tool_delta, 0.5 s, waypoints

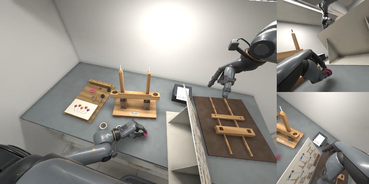R 320 348 318, -21 88 -42, 20 46 87, 70, tips 17 -13 122, 29 103 124, 6 44 75, -13 40 67. L 24 644 259, 72 70 7, -54 61 -58, 0, tips 17 -38 123, 25 -58 125, 6 -45 64, -14 -43 56. Base. Head 17 49. Camera 684, 0 75 66, 100 0 0

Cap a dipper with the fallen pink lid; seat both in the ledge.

R500500500500501500499t500500500i501502499m500500500r500500499 L496506507499500500500t502493498i499507497m500500500r500500500 B500500500
